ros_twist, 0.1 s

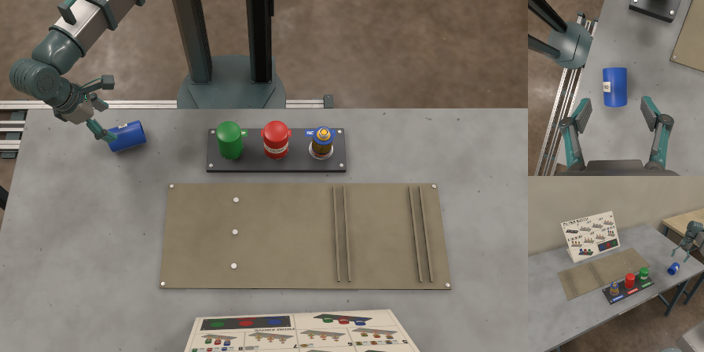R 538 -219 108, -12 33 -94, 94 34 0, 78. Base. Camera 1167 167 1167, -42 -2 -91, 0 100 -2

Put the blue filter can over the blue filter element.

twist: {linear: {x: -0.002, y: 0.009, z: -0.022}, angular: {x: 0.00, y: 0.00, z: 0.00}}
gripper: {position: 0.078}
cmd_vel: {linear: {x: 0.000, y: 0.000}, angular: {z: 0.00}}
